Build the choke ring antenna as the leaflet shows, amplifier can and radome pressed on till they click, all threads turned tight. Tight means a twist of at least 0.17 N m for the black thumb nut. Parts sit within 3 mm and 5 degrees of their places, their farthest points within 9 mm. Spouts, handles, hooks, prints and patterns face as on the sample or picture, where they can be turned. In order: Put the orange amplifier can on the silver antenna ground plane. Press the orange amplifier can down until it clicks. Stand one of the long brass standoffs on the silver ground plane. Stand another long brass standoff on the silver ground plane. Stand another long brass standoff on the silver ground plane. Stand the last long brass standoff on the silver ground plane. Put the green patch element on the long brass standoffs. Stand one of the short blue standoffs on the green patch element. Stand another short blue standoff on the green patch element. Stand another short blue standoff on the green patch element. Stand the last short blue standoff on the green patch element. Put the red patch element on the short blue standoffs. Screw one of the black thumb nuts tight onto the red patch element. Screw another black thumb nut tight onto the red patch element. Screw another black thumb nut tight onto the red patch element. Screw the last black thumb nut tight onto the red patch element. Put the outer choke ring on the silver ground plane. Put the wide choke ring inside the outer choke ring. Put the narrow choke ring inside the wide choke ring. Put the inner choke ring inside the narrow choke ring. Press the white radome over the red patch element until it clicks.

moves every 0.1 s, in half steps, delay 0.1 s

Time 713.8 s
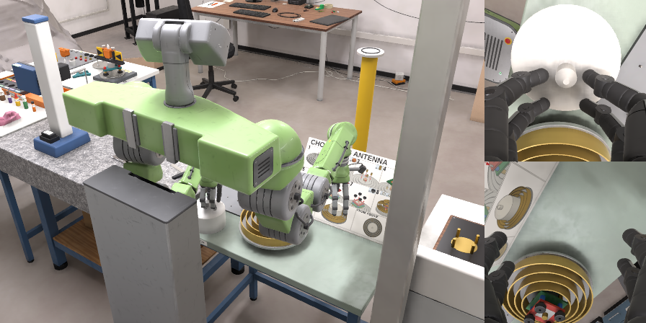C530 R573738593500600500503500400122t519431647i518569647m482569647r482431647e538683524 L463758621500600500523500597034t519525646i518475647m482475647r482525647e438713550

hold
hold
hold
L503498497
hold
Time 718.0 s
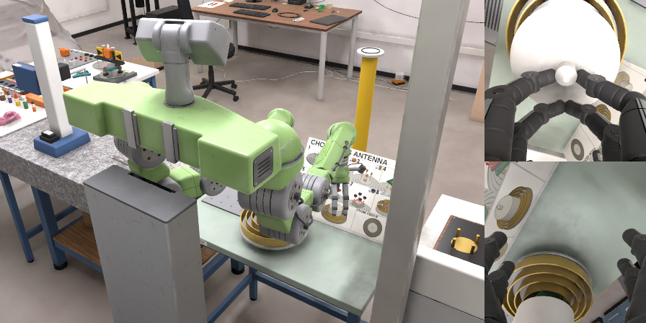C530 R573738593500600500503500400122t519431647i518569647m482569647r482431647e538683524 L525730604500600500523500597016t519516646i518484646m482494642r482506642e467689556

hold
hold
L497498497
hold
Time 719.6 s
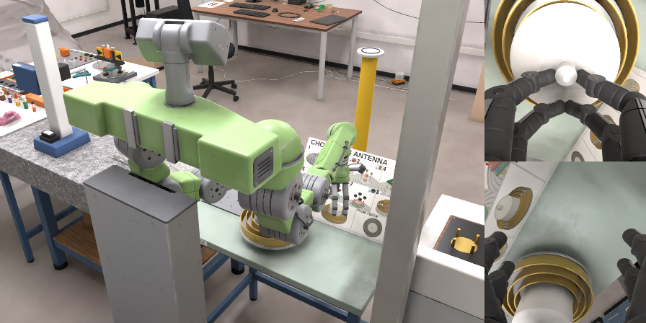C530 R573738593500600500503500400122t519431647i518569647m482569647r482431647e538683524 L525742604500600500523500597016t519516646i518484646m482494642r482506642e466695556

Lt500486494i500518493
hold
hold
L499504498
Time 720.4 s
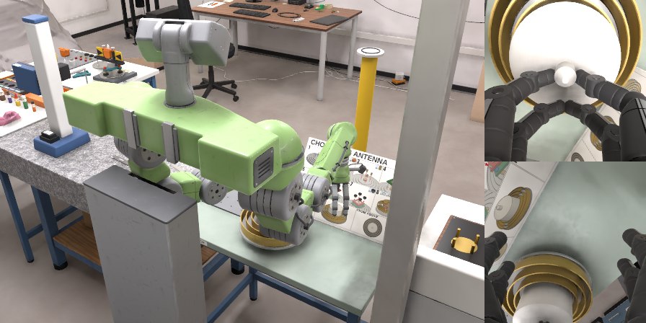C530 R573738593500600500503500400122t519431647i518569647m482569647r482431647e538683524 L525744604500600501523499597015t518515645i518484646m482494642r482506642e466696556

L494536499
L492536498t500489496i500520493
L492536498
hold
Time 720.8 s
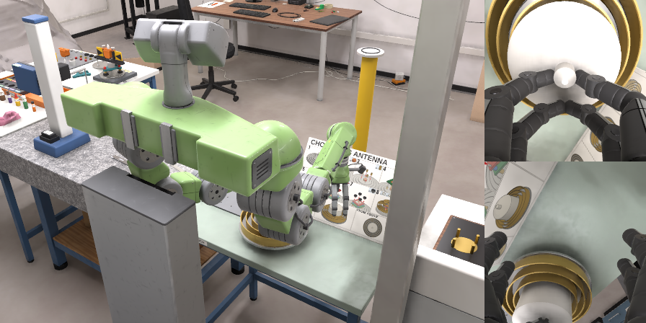C530 R572738593500600500503500400122t519431647i518569647m482569647r482431647e538683525 L525744604500600501523499597015t518515645i518483644m482494642r482506642e467696556

hold
L492524498t500490497i500518495m500507497
L492514498t500496499i500508499m500503499r500497499
L492506498t500500499i500500501m500499500r500501500
L492496498t500501500i500499500
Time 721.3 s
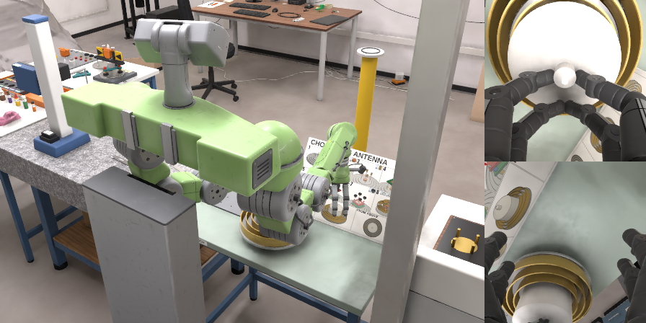C530 R573738593500600500503500400122t519431647i518569647m482569647r482431647e538683525 L525744604499600501523499597016t518515645i518483644m482494643r482506642e467696556

L492480498t500502500i500499500m500498500r500502500
L492462498t500502500i500499499m500498500r500502500
L495446497t500503500i500498499m500496500r500504500
L492444498t500509501i500491501m500485503r500515503
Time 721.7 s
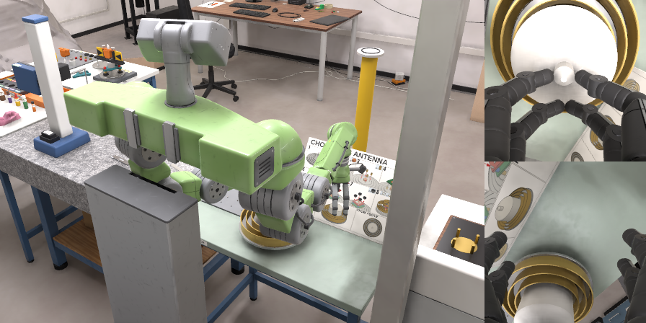C530 R573738594500600500503500400122t519431647i518569647m482569647r482431647e538683524 L525742604500600500523500597021t518517645i518480645m482492643r482508643e466695556

L476460507m500484503r500516503
L454484520t500507501i500494502m500486503r500514503
L428498535m500492502r500508502
L410500543m500495501r500505501
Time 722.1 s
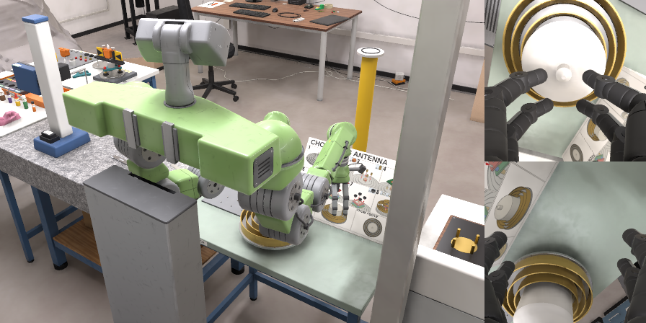C530 R573738593500600500503500400122t519431647i518569647m482569647r482431647e538683524 L520733606500600500523500597037t518526646i518473646m482477646r482523645e464691556

L399500546
Re501500502 L399500546e455496508
Re501502502 L399500546e459494509
L401500547
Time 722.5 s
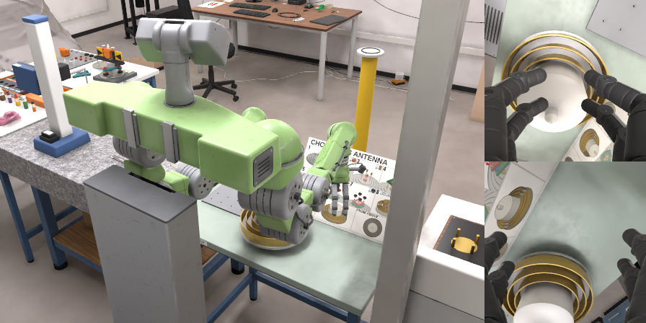C530 R573738593500600500503500400122t519431647i518569647m482569647r482431647e538683524 L501733616501600500523500597039t518527646i518472647m482473647r482527647e455692557

L399504546t500501500
L401504547
L406506544
L417504538
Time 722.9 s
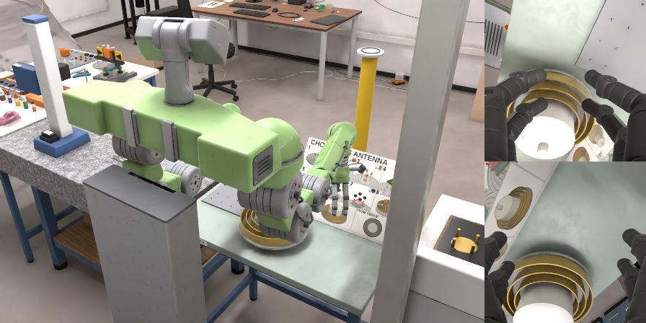C530 R573738593500600500503500400122t519431647i518569647m482569647r482431647e538683524 L481734626500600500523500597039t518528646i518472647m482472647r482528647e446693560

L438504527
L459506515
L480504506
hold
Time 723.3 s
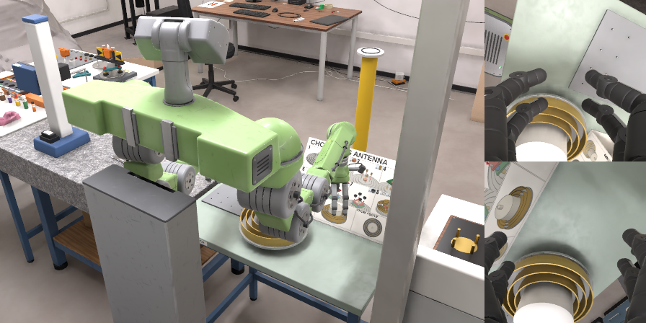C530 R572738593500600500503500400122t519431647i518569647m482569647r482431647e538683524 L468735632500600500523500597040t518528646i518472647m482472647r482528647e442694562

hold
hold
L500498498
hold
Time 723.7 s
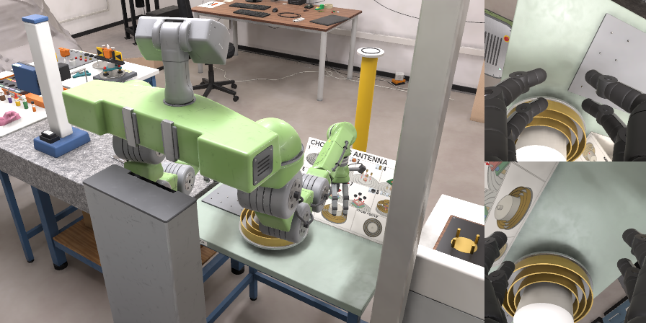C530 R573738593500600500503500400122t519431647i518569647m482569647r482431647e538683524 L466736633500600500523500597040t518528646i518472647m482472647r482528647e442694562

hold
hold
hold
hold
